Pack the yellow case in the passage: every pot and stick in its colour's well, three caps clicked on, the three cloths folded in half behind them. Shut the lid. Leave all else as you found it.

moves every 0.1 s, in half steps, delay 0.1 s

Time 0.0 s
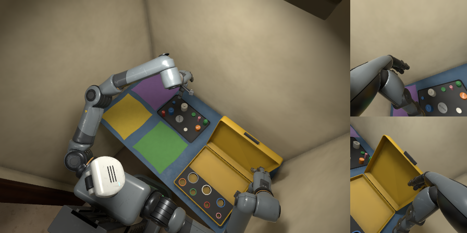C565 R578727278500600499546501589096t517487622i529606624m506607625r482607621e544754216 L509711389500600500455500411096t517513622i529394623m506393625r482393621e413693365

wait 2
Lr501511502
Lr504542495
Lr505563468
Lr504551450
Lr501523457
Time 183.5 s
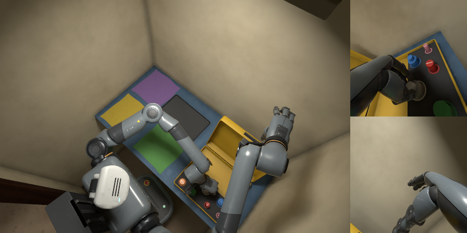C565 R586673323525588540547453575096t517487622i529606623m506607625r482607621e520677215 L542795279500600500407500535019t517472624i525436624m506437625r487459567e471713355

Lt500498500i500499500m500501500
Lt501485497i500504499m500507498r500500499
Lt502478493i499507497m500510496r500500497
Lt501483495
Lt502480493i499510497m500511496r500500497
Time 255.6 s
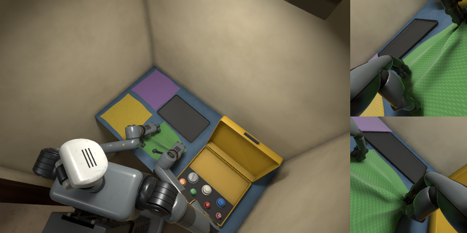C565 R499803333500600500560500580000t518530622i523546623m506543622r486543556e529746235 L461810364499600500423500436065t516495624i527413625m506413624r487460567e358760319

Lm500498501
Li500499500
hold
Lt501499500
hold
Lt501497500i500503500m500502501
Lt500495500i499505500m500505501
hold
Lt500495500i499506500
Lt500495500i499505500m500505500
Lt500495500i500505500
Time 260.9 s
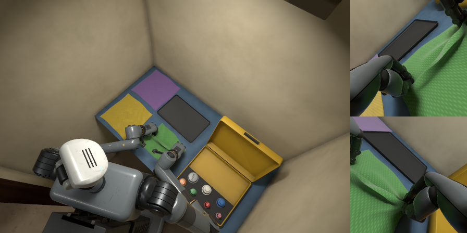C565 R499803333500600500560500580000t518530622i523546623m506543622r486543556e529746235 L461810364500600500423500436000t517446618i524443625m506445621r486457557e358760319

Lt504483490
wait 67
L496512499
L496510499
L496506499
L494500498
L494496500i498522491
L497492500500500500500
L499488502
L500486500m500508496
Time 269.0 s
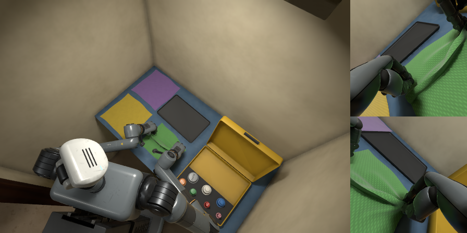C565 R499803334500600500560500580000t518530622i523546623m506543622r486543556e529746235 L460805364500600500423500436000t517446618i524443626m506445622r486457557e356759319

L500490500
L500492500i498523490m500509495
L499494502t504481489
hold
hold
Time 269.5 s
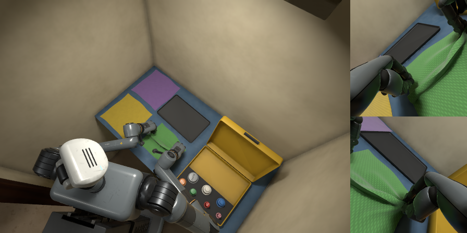C565 R499803334500600500560500580000t518530622i523546623m506543622r486543556e529746235 L460803364500600500423500436000t517447618i524443626m506445622r486457557e356759320

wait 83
L498500499i498521491
L497500497497500503500t503489493i499516493m500504497r500501501
Lt501512503i500498499m500490502r500501505
L498498499497500503500t499532505i502480500m500482503r500504507
L498500499t498539506i502480500m500477503r500502507
Lt500529503i502484499m500483501r500501505
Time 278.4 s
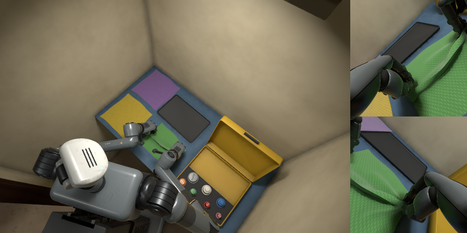C565 R499803334500600500560500580000t518530622i523546623m506543622r486543556e529746235 L459803364498600498423497436016t517465622i525432626m506433624r487460562e357759321

Li501492499r500499503
hold
Lr500500501
Lt500501500
hold
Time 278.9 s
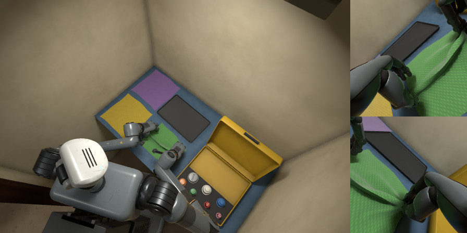C565 R499803334500600500560500580000t518530622i523546623m506543622r486543556e529746235 L459803364498600498423497436050t517486624i527420625m506420624r487460567e357759321

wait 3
L500502500
L500506500
L500510500
L500512500
L500514500
L500516500e499498504
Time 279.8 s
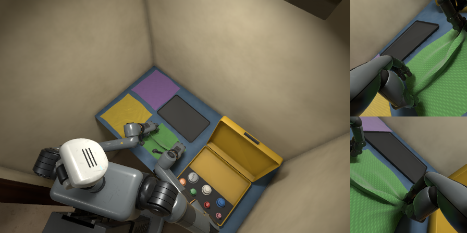C565 R499803334500600500560500580000t518530622i523546623m506543622r486543556e529746235 L460805364498600498423497436050t517487624i527420625m506420624r487460567e357759320

L500518500
L500518500
L498516499
L500512500
L500510500
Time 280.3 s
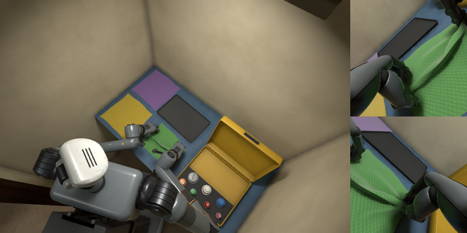C565 R499803334500600500560500580000t518530622i523546623m506543622r486543556e529746235 L459810364498600498423497436050t517487624i527420625m506420624r487460567e357759320

L500510500
Li500499500
Lm500499501
hold
Li500498500
hold
Li500497500m500498501
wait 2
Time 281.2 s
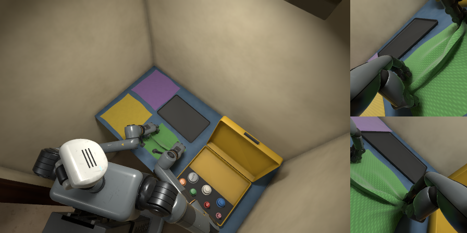C565 R499803333500600500560500580000t518530622i523546623m506543622r486543556e529746235 L460810364499600499423498436049t517487624i526421624m506421624r487460567e357759320

L497508497t500495500i500504501m500504501
L494508495t500489499i499510500m500510500
L492510493t500488500i499512500m500512500
L491510492t500493500i499508500m500501500
L489510491t501489498i500505499m500509498r500500499
L489510491t502477492i499511496m500517495r500500497
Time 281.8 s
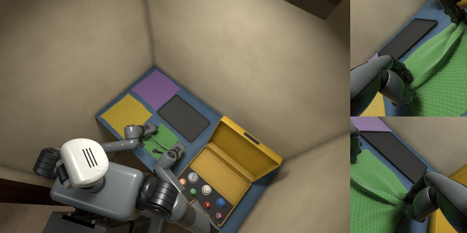C565 R499803333500600500560500580000t518530622i523546623m506543622r486543556e529746235 L459810363499600499423499436031t517475624i525432625m506422625r487460567e356759319

L491510492t503469488i499515495m500523494
L492508493i499513496m500517495r500500497
L492506493t502486494i499512497m500509497r500500497
L492506493t501491497i499511498m500507499r500500497
L492506493t501495499i499510498m500505499r500500497
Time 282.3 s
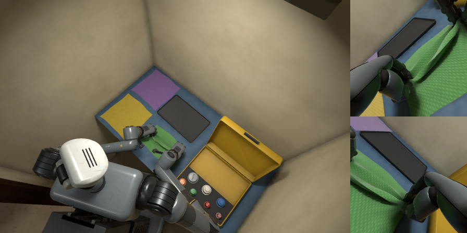C565 R499803334500600500560500580000t518530622i523546623m506543622r486543556e529746235 L458810362499600499423498436000t518455618i525438624m506439622r487460562e355759318

L492508493t500499501i499508499m500503500r500500497
L492508493t500502502i499507499
Lt499504502i500506499m500501500r500499498
Lt499505502i500505499m500501501
Lt499505502i500504499m500500501r500499499
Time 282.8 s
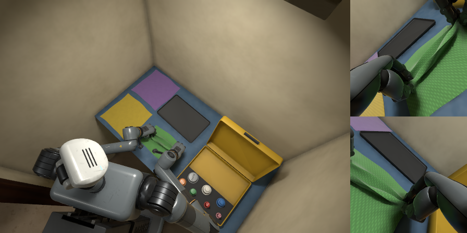C565 R499803334500600500560500580000t518530622i523546623m506543622r486543556e529746235 L457810361499600499423498436003t518459621i525439625m506439623r487459558e354759317

Lt499504502i500503500r500499501
Lt500504502m500499501r500500502
Lr500500503
Lr500501503
L496510499i500503499r500501503
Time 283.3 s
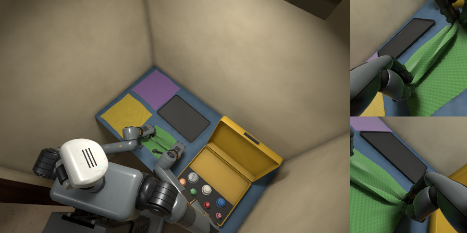C565 R499803333500600500560500580000t518530622i523546623m506543622r486543556e529746235 L457810361499600499423498436008t517464623i525439625m506439624r487459560e354759317

L496508499t500494498i500506498m500503499r500501503
L497504500500500500500t502483494i499511496m500508497r500500501
L499502502t503473488i499516494m500513495r500499498
Lt504471486i499516494m500514494r500500497
Lr500500497
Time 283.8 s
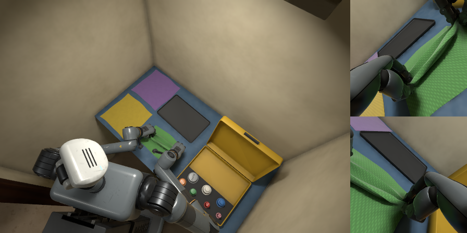C565 R499803334500600500560500580000t518530622i523546623m506543622r486543556e529746235 L457810361499600499423498436000t516460622i524443624m506443623r487459562e354759317

Li499516493r500500497
Lt505472486i499517493m500514493
Lr500499498
hold
Lr500499499
Lt505471485r500499499
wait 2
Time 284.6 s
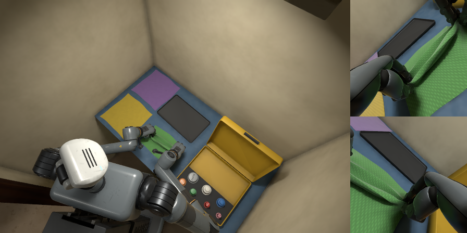C565 R499803333500600500560500580000t518530622i523546623m506543622r486543556e529746235 L457810361499600499423498436000t516459622i524443624m506443623r486457557e354759317

hold
L499500502
hold
L499496504503500500500
L500494506
L503492505i499518493m500514493
L503492505
L503490505
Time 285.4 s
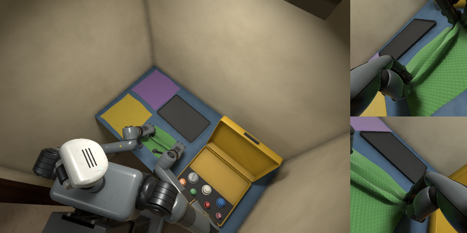C565 R499803333500600500560500580000t518530622i523546623m506543622r486543556e529746235 L458808362499600500423499436000t516459622i524443625m506444623r486457557e354759318

L503490505501500498500i499518492m500514493
L505490504
L503492503
L502494501
L502496501
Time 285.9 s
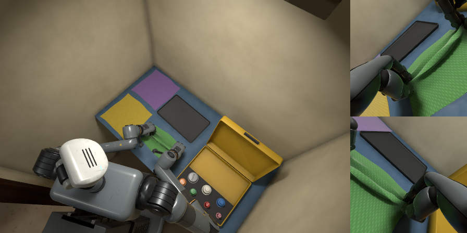C565 R499803334500600500560500580000t518530622i523546623m506543622r486543556e529746235 L459806363500600500423500436000t516459622i524444625m506444624r486457557e355759319

hold
hold
hold
hold
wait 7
R502496501 L502496501
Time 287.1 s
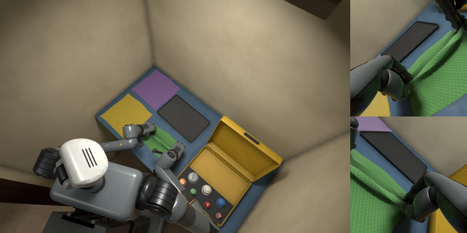C565 R499803334500600500560500580000t518530622i523546623m506543622r486543556e529746235 L459805363500600500423500436000t516459622i524444625m506444624r486457557e355759319

R503492503 L502492504
R505486504 L506486508
R506480505 L508482512
R506478508 L509478514
R508476509 L509476514
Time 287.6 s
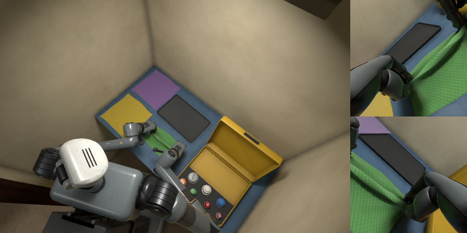C565 R500799335500600500560500580000t518530622i523546623m506543622r486543556e530746236 L460802366500600500423500436000t516459622i524444625m506444624r486457557e357759321

R508476509e512494511 L509478514
R509476508 L509478514
R511478509 L509478514
R511478509 L509476514
R511478509 L511478515
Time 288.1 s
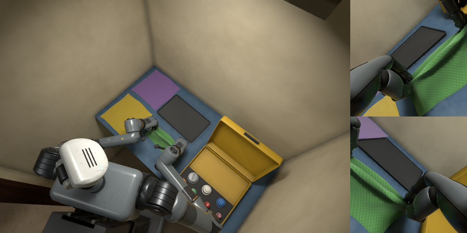C565 R503793337500600500560500580000t518530622i523546623m506543622r486543556e532745238 L463795369500600500423500436000t516459622i524444625m506444624r486457557e360758325

R511478512 L511478515
R511478512 L511478515
R511478512500498500500 L511478515
R514480512 L512478516
R514482512 L512478516
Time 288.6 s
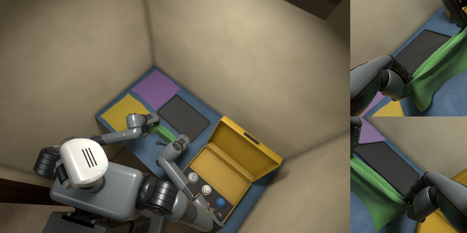C565 R505787340500600500559500581000t518530622i523546623m506543622r486543556e534745240 L466790373500600500423500436000t516459622i524444625m506444624r486457557e363757329

R512480513 L511480515
R512480513 L514480515
R512480513 L514480515
R514482512 L512480516
R514482512 L511480515
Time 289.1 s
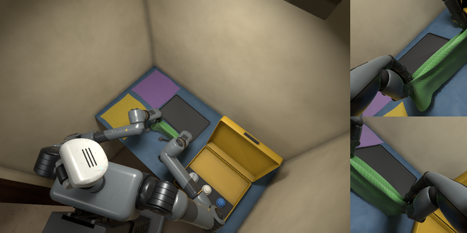C565 R509782344500600500559500581000t518531622i523546623m506543622r486543556e536744244 L470784377500600500423500436000t516459622i524444625m506444624r486457557e368755334

R512480513 L514478515
R512480513 L514478515
R515480513 L512480516
R514482512 L511482515e510488519
R511484512 L511482512
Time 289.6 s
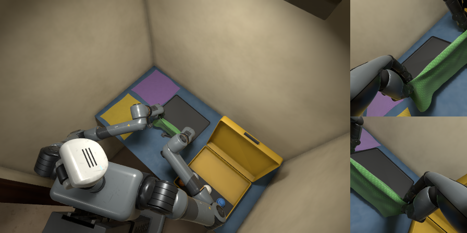C565 R513777348500600500559500581000t518531622i523546623m506543622r486543556e537744247 L474779381500600500423500436000t516459622i524444625m506444624r486457557e372753338

R508488509 L508486509
R506492505 L505490507
hold
L502498501
hold
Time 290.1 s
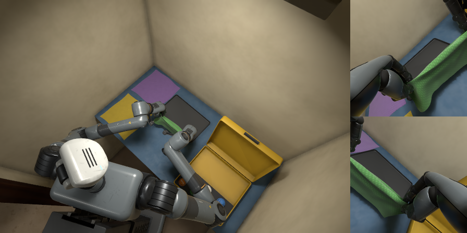C565 R514775349500600500559500580000t518531622i523546623m506543622r486543556e537744248 L475777383500600500423500436000t516459622i524444625m506444624r486457557e373752340

hold
hold
hold
hold
hold
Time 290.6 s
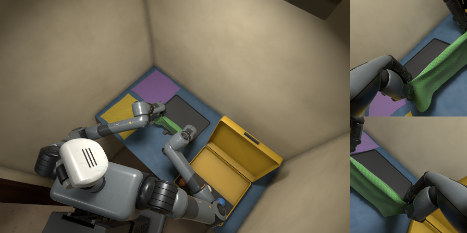C565 R514775349500600500559500580000t518531622i523546623m506543622r486543556e538744248 L475777383500600500423500436000t516459622i524444625m506444624r486457557e374752340

hold
hold
hold
hold
hold
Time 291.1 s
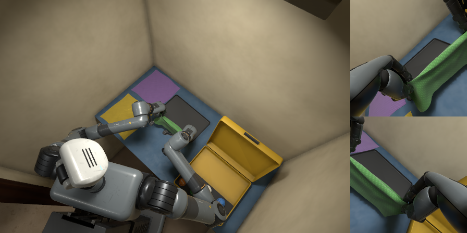C565 R514775349500600500559500580000t518531622i523546623m506543622r486543556e538744248 L475777383500600500423500436000t516459622i524444625m506444624r486457557e374752340

hold
hold
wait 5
Re490510499
Re464534495
Re443548492
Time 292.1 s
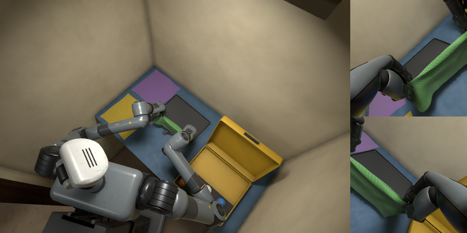C565 R514775349500600500559500581000t518531622i523546623m506543622r486543556e534747248 L475777383500600500423500436000t516459622i524444625m506444624r486457557e374752340

Re434550493
R500500500e433546494
Re430542497
Re429538499
Re446528501
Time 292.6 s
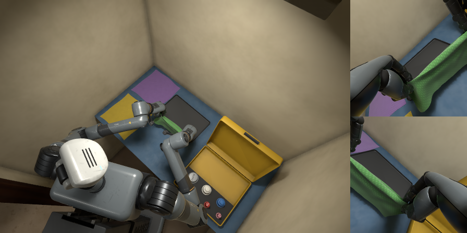C565 R514775350500600500559500581000t518531622i523546623m506543622r486543556e516759247 L475777383500600500423500436000t516459622i524444625m506444624r486457557e374752340

hold
hold
L500500500
hold
hold
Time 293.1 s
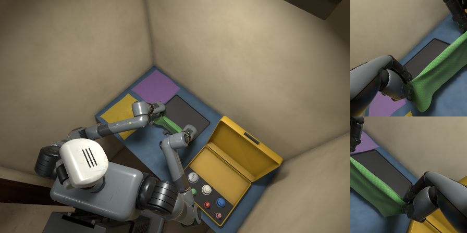C565 R514775349500600500559500580000t518531622i523546623m506543622r486543556e513761247 L475777383500600500423500436000t516459622i524444625m506444624r486457557e374752340

R502496501 L500498503
R506492502 L503494505
R507488504 L505492507
R508484507 L506492508500502500500
R508484507 L508490509
R508484507 L508488509
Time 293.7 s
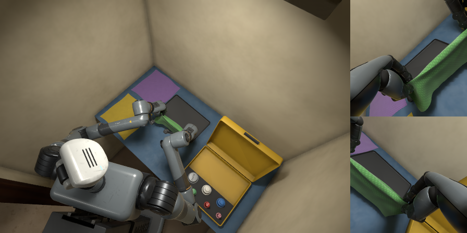C565 R515773350500600500559500580000t518531622i523546623m506543622r486543556e514761249 L476775384500600500423500436000t516459622i524444625m506444624r486457557e375751341

R508486507 L506492508
R506488505 L505494507
R503492503 L503494505
R503496500
hold
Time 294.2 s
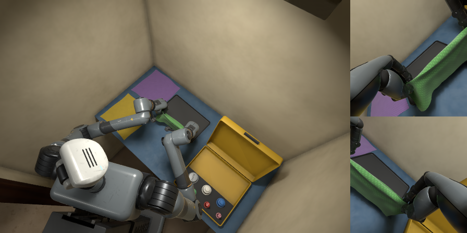C565 R517770352500600500559500580000t518531622i523546623m506543622r486543556e515761252 L478773386500600500423500436000t516459622i524444625m506444624r486457557e377750343

hold
hold
hold
B500500499
B500500489
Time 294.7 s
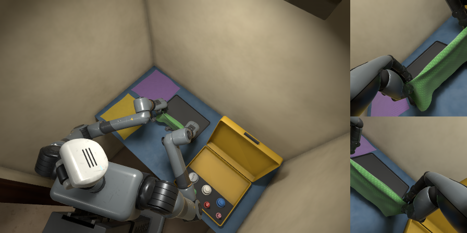C565 R517770352500600500559500580000t518531622i523546623m506543622r486543556e515761252 L478773386500600500423500436000t516459622i524444625m506444624r486457557e377750343

B500500471
L501500498 B500500452
R504500495 L505500497500500500500 B500500440
B500500438
B500500444
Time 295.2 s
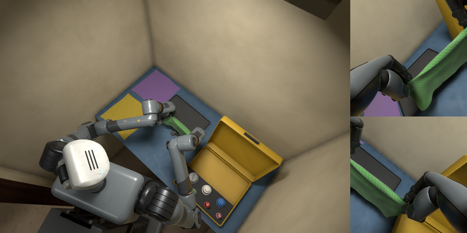C565 R527769341500600500569500573000t518531622i523546623m506543622r486543556e513761242 L493773379500600500416500446000t516459622i524444625m506444624r486457557e387750348

R498500499 L497500500 B500500457
B500500474
R499500502 L496500502
R497500503 L495502503
hold
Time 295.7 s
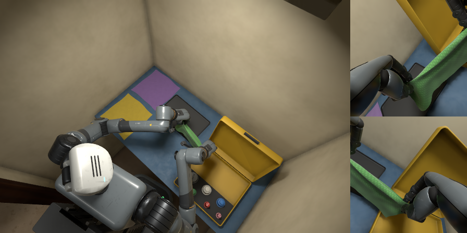C565 R537770326500600500578500563000t518531622i523546623m506543622r486543556e510761230 L508773369500600500409500458000t516459622i524444625m506444624r486457557e399750353

L499500502
hold
hold
hold
hold
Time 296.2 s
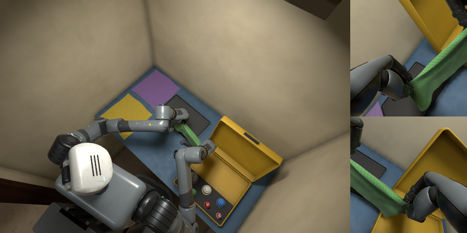C565 R536770327500600500578500563000t518531622i523546623m506543622r486543556e510761230 L507773369500600500410500457000t516459622i524444625m506444624r486457557e399750352

hold
hold
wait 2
R504500498 L503500497
R507500495500498500500 L505500494500498500500
R514500491 L511500488
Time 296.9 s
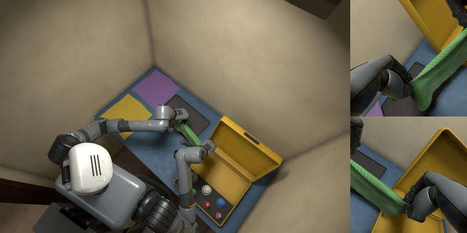C565 R537770327500600500578500563000t518531622i523546623m506543622r486543556e510761230 L508773369500600500410500457000t516459622i524444625m506444624r486457557e399750352

R520498486500498500500 L513500482500496500500
R527498484500496500500 L518500476500494500500
R531500482500494500500 L522500472500494500500
R536500481500494500500 L525500471500494500500
R537498479501494498500 L526498467500494500500
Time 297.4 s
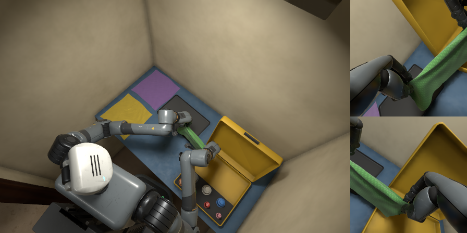C565 R543770323500600500575500566000t518531622i523546623m506543622r486543556e511759227 L512773364500600500411500454000t516459622i524444625m506444624r486457557e403751350

R538500478501494498500 L526498467500494500500
R535500478500494500500 L526500467500494500500e527490502
R535500478500494500500 L528500468500494500500e525480514
R537498479498494499500 L528500471500494500500e525476517
R538498478498496499500 L528500468500494500500e528476517
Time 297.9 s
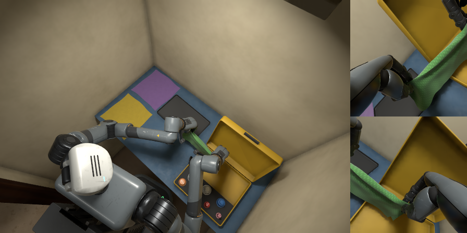C565 R553770317500600500571500570000t518531622i523546623m506543622r486543556e512756220 L520773355500600500415500448000t516459622i524444625m506444624r486457557e412747351

R537500476500496500500 L528502468500494500500e529474515
R535500475500496500500 L528500468500496500500e530474511
R535500475501496498500 L529500470500496500500e531482501
R535500475501496498500 L529500470
R535500475500496500500 L531500471500498500500
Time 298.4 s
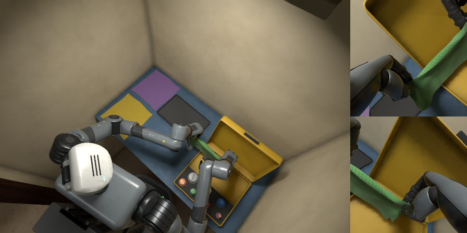C565 R563770311500600500568500573000t518531622i523546623m506543622r486543556e512754216 L528774347500600500417500444000t516459622i524444625m506444624r486457557e421742352

R535500475500496500500 L531500471
R534500474 L531502471500498500500
R534500474500498500500 L529502473
R534500474500496500500 L529500473
R534498474 L529500473500498497500e531480492
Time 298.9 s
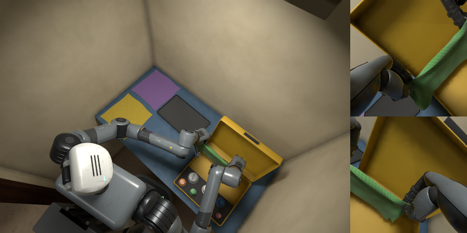C565 R572770305500600500566500575000t518531622i523546623m506543622r486543556e513752213 L535774340499600500418499443000t516459622i524444625m506444624r486457557e428741347

R534500474498498499500 L531502471e533468502
R534500474498496499500 L531502474500498500500e534464501
R532500472 L531502474e535466496
R532500472500498500500 L529500473500498500500e535466496
R530500475500498500500 L528500474e532466496
